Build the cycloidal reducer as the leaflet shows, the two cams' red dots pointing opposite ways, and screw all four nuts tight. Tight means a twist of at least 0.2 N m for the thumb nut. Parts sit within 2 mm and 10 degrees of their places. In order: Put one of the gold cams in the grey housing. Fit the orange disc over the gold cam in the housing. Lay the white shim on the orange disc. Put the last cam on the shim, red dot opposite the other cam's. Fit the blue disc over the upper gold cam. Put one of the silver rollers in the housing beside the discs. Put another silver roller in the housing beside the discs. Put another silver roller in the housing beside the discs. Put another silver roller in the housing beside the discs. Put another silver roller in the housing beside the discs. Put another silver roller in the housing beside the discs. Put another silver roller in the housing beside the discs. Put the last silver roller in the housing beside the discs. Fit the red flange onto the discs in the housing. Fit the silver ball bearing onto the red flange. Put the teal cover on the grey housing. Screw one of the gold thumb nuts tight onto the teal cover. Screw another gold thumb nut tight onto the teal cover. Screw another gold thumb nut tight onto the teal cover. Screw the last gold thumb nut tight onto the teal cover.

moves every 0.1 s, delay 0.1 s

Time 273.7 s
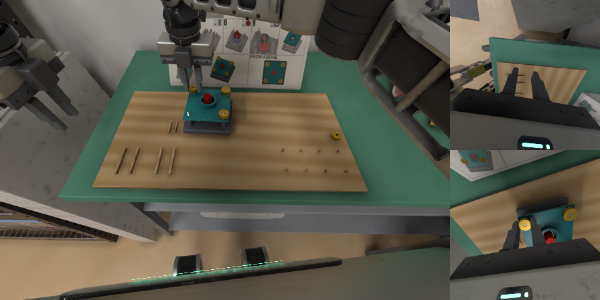C556 R478581350499600500600501493022e540523312 L422569311500600500513500599027e377518254 E494556

R500500500500557500500
R500500500500557500500
R500500500500557500500
R500500500500557500500
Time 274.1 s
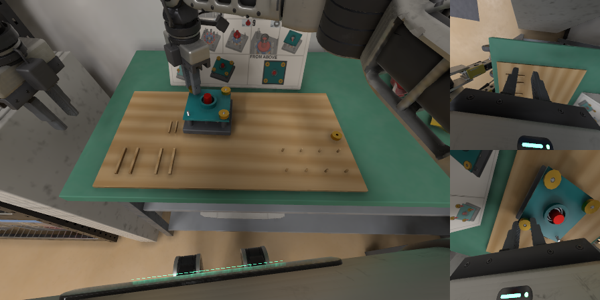C556 R479581350500600500553501416022e540521312 L422569311500600500513500599027e377518254 E494556

R500500500500557500500
R500500500500557500500
R500500500500557500500
R500500500500557500500
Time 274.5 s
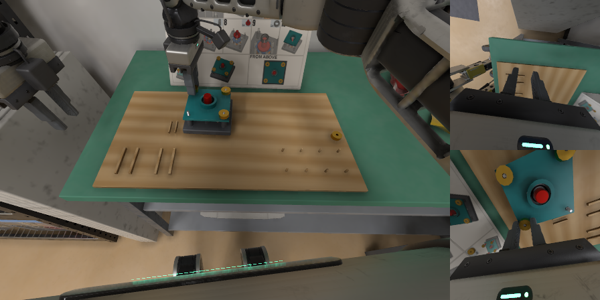C556 R478581350500600501473501404022e539521312 L422569311500600500513500599027e377518254 E494556

R500500500500557500500
R500500500500557500500
R500500500500558500500
R500500500500558500500
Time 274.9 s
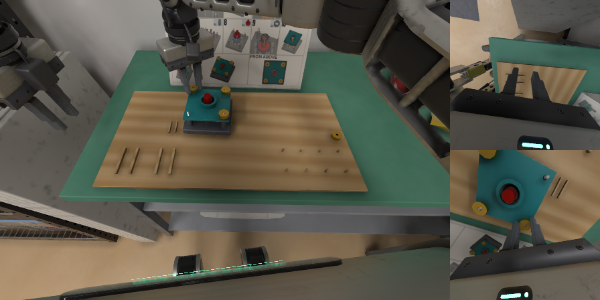C556 R478581350500600500410501456022e539520312 L422569311500600500513500599027e377518254 E494556

R500500500500557500500
R500500500500557500500
R500500500500557500500
R500500500500557500500
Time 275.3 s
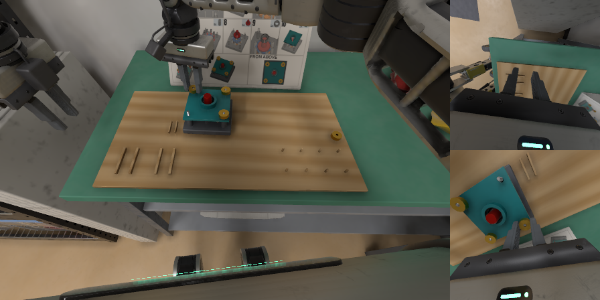C556 R479581350501600500407500537022e539519311 L422569311500600500513500599027e377518254 E494556

R500500500500557500500
R500500500500557500500
R500500500500557500500e498493499
R500499500500557500500
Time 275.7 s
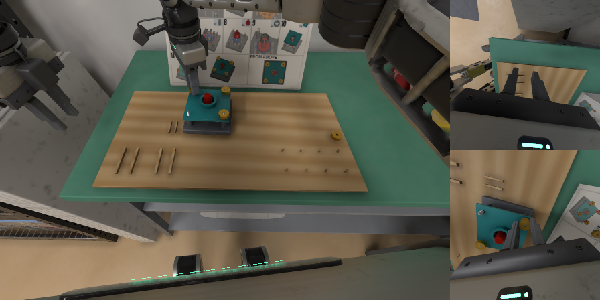C556 R479581350500600500466500594022e538518311 L422569311500600500513500599027e377518254 E494556

R500499500500555500500
R500499500500538500500
R500499500500516500500
hold
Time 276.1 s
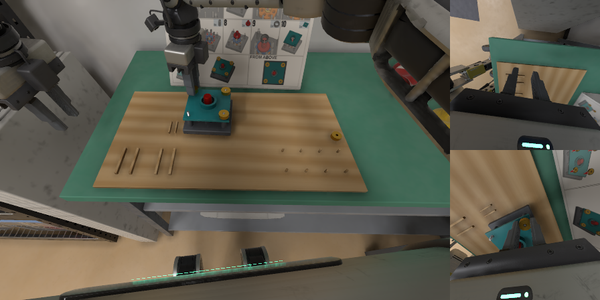C556 R479581350500600500529500596022e538516311 L422569311500600500513500599027e377518254 E494556

hold
R500499500500500500515
R500499500500500500509
hold
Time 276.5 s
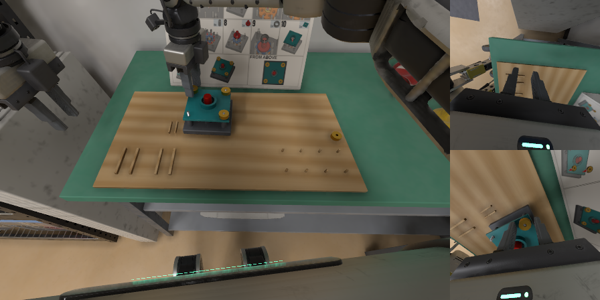C556 R479581350500600500530500595037e538516311 L422569311500600500513500599027e377518254 E494556

hold
hold
R500501500500486500500
R500501500500463500500
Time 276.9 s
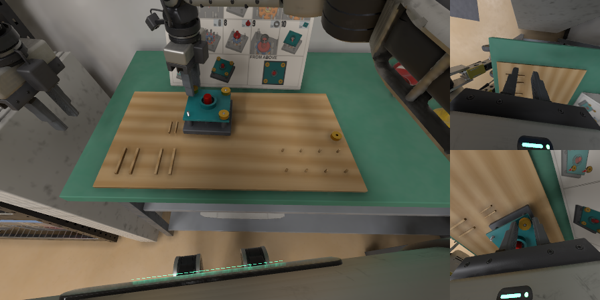C556 R479581351500600500530500595031e538516311 L422569311500600500513500599027e377518254 E494556

R500501500500448500500
R500501500500444500500
R500500500500443500500
R501500500500443500500
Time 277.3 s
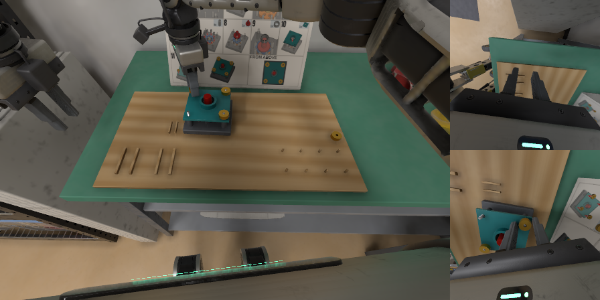C556 R478581350500600500456501590031e538517311 L422569311500600500513500599027e377518254 E494556

R500500500500443500500
R500500500500443500500
R500500500500443500500
R500500500500443500500
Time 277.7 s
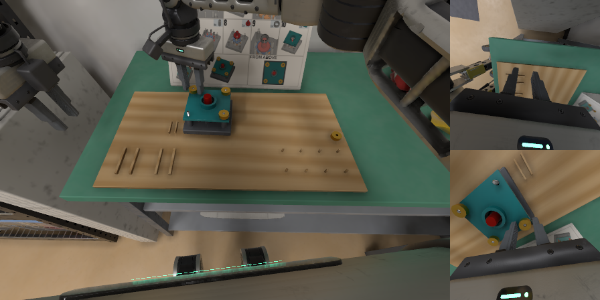C556 R479581350501600500404501527031e538519311 L422569311500600500513500599027e377518254 E494556

R500501500500443500500
R500500500500443500500
R500500500500443501500
R500500500500443501500
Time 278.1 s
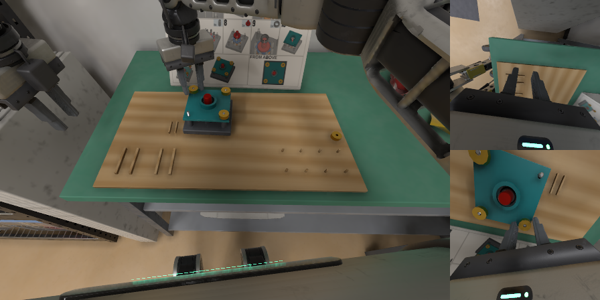C556 R479581350500600500416501446031e539520312 L422569311500600500513500599027e377518254 E494556

R500500500500443500500
R500500500500443500500
R500500500500443500500
R500500500500443500500
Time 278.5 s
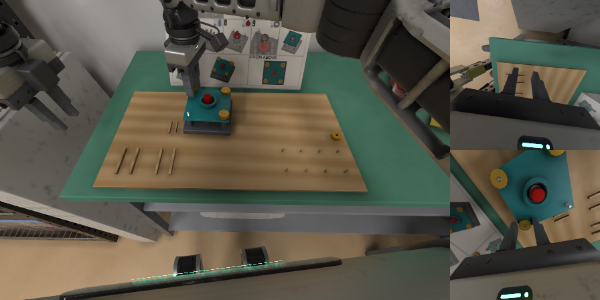C556 R479581350500600500473500404031e539521312 L422569311500600500513500599027e377518254 E494556

R499500500500443500500
R500500500500443500500
R500500500500443500500
R500500500500443500500
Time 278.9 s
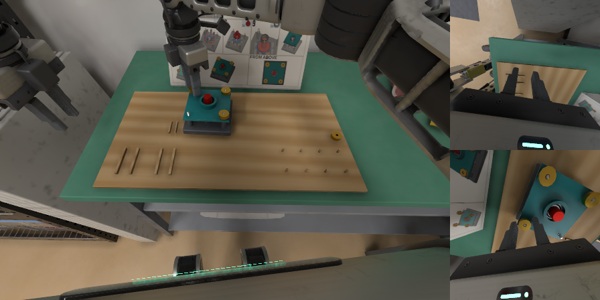C556 R479581350500600500562500422031e540522312 L422569311500600500513500599027e377518254 E494556

R500500500500443500500
R500500500500443500500
R500500500500443500500
R500500500500444500500
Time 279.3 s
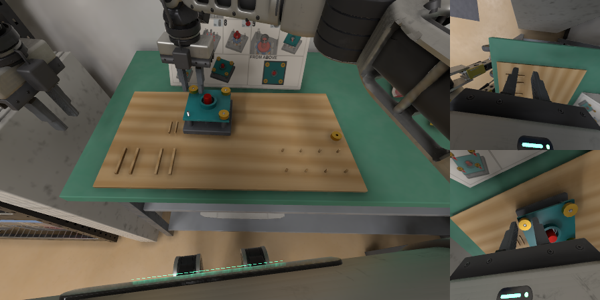C556 R479581350500600500599500483031e540523312 L422569311500600500513500599027e377518254 E494556

R500500500500458500500
R500500500500480500469
hold
hold
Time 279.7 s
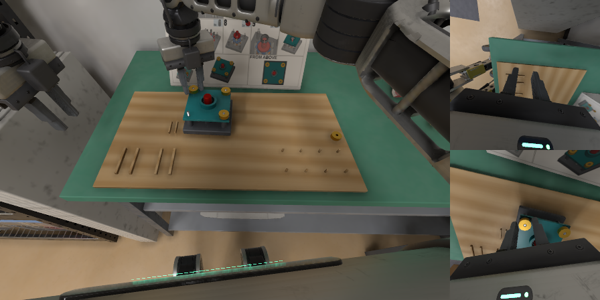C556 R479581350500600500591500541023e540524312 L422569311500600500513500599027e377518254 E494556

R500500500500500500500
hold
R500500500500515500500
R500500500500537500500
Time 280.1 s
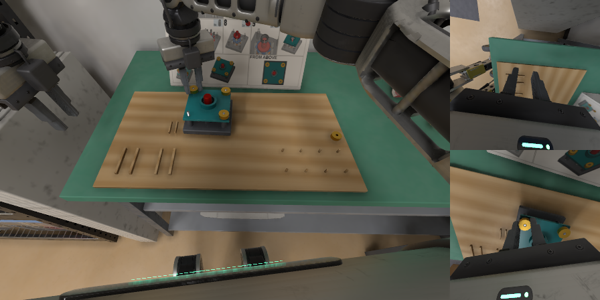C556 R479581350500600500592500540022e540524312 L422569311500600500513500599027e377518254 E494556

R500500500500552500500
R500500500500556500500
R500500500500557500500
R500500500500557500500e498494500
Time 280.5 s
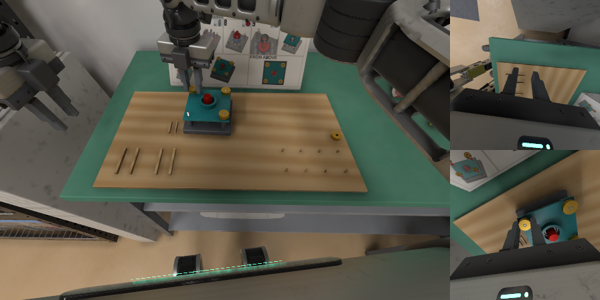C556 R478581350500600500597500477022e540523312 L422569311500600500513500599027e377518254 E494556

R500500500500557500500
R500500500500557500500
R500500500500557500500
R500500500500557500500
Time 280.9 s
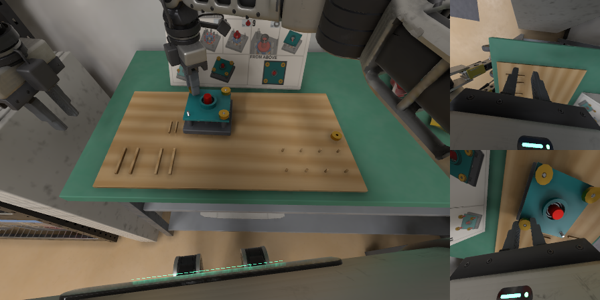C556 R478581350500600500539500408022e540522312 L422569311500600500513500599027e377518254 E494556

R500500500500557500500
R500500500500557500500
R500500500500557500500
R500500500500557500500
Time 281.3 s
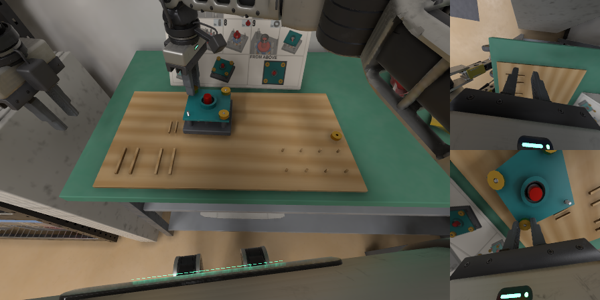C556 R478581350500600500457500410022e539521312 L422569311500600500513500599027e377518254 E494556

R500500500500557500500
R500500500500557500500
R500500500500557500500
R500500500500558500500
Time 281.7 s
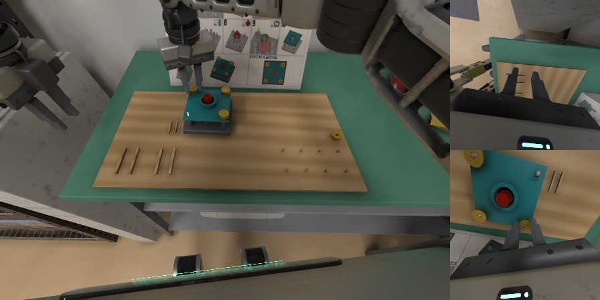C556 R478581351500600500404500471022e539520312 L422569311500600500513500599027e377518254 E494556

R500500500500558500500
R500500500500557500500
R500499500500557500500
R500499500500557500500
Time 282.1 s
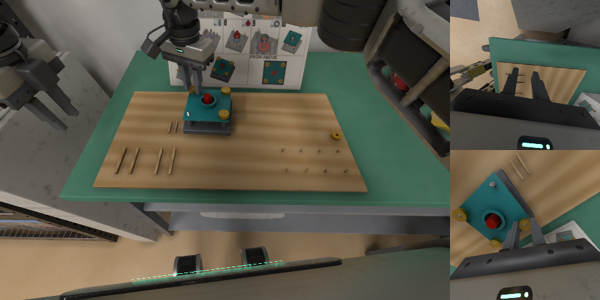C556 R479581351500600500410500543022e539519311 L422569311500600500513500599027e377518254 E494556

R500499500500557500500
R500499500500557500500
R500499500500557500500
R500499500500557500500e498493499
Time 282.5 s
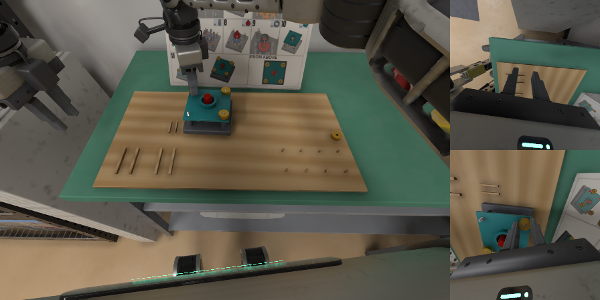C556 R479581350500600500482500598022e538518311 L422569311500600500513500599027e377518254 E494556

R500499500500542500500
R500499500500520500500
hold
hold
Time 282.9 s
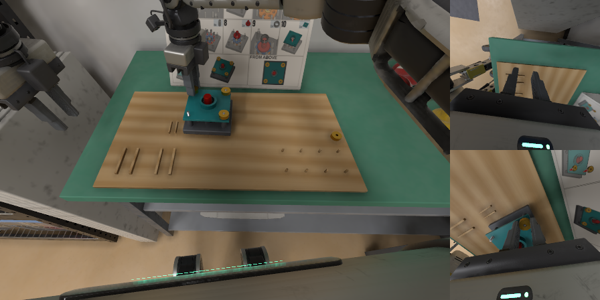C556 R479581350500600500530500595022e538516311 L422569311500600500513500599027e377518254 E494556

hold
R500499500500500500515
R500499500500500500509
hold
hold
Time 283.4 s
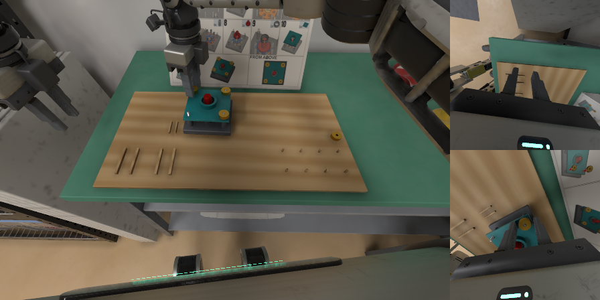C556 R479581351500600500530500595031e538516311 L422569311500600500513500599027e377518254 E494556

R500501500500497500500
R500501499500479500500
R500500499500458500500
R500500500500446500500
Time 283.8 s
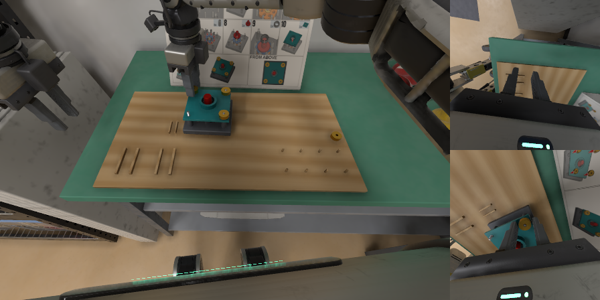C556 R478581350500600500518500598031e538517311 L422569311500600500513500599027e377518254 E494556

R500500501500443500500
R501500501500443500500
R500500500500443500500
R500500500500443500500
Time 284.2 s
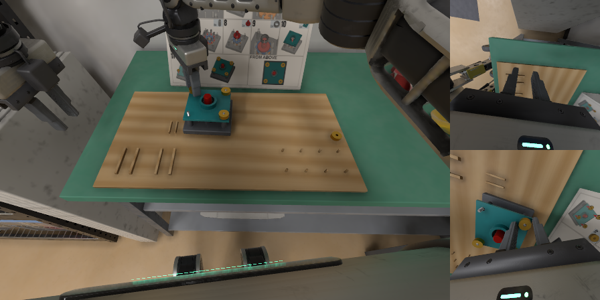C556 R479581350500600500450500587031e538518311 L422569311500600500513500599027e377518254 E494556

R500500500500443500500
R500500500500443500500
R500500500501443500500
R500500500500443500500
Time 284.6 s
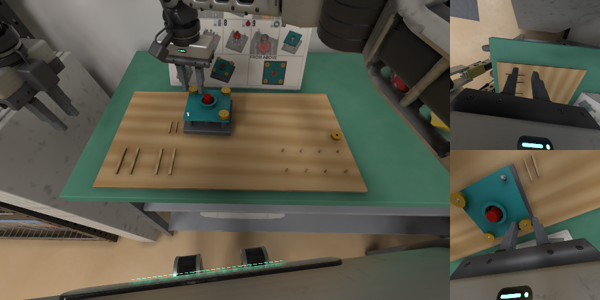C556 R479581350500600500401500510031e539520311 L422569311500600500513500599027e377518254 E494556

R500500500500443500500
R500500500500443500500
R500500500500443500500
R500500500500443500500
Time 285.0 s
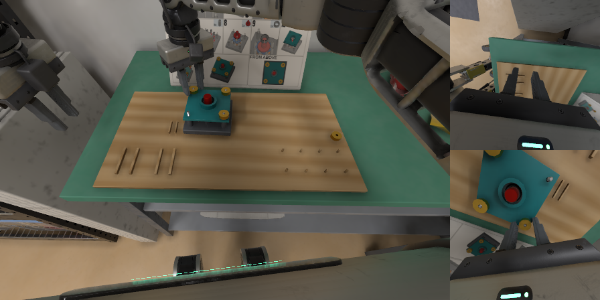C556 R479581350500600500426501433031e539521312 L422569311500600500513500599027e377518254 E494556

R500501500500443500500
R500500500500443500500
R499500500500443500500
R500500500500443500500
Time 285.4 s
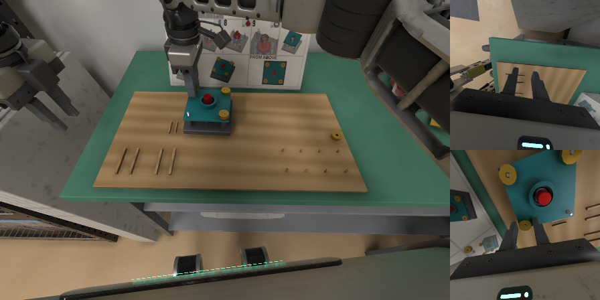C556 R479581350500600501490501401031e540522312 L422569311500600500513500599027e377518254 E494556

R500500500499443500500
R500500500499443500500
R499500499500445500500
R500500500500462500500
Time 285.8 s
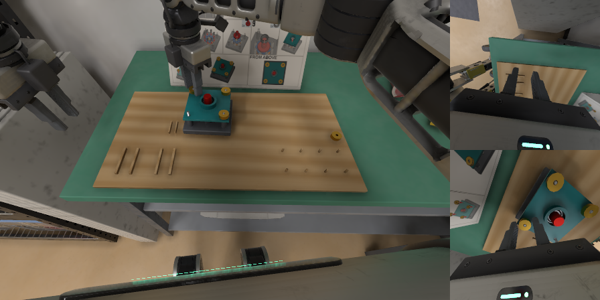C556 R479581351500600500567500426031e539523312 L422569311500600500513500599027e377518254 E494556

R500500500500481500469
R500500500500493500500
R500500500
hold
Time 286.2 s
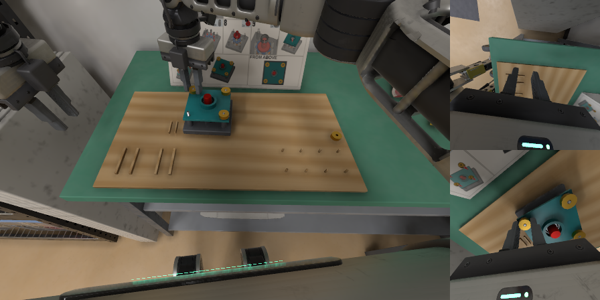C556 R478581350500600500593500465023e539523312 L422569311500600500513500599027e377518254 E494556

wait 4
R501501500
hold
hold
R501501500500522500500
R501501500500543500500
R501501500500552500500
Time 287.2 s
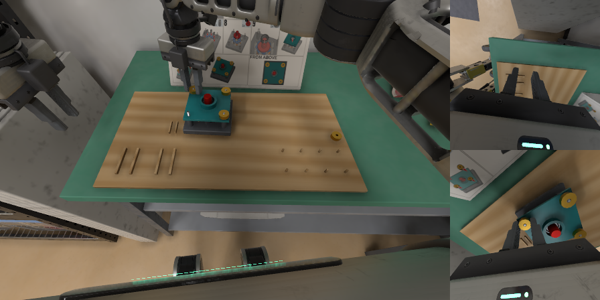C556 R479581350500600500589500455023e540523312 L422569311500600500513500599027e377518254 E494556

R501502500500553500500
R501502500500553500500
R501502500500553500500e500495500
R501502500500554499500
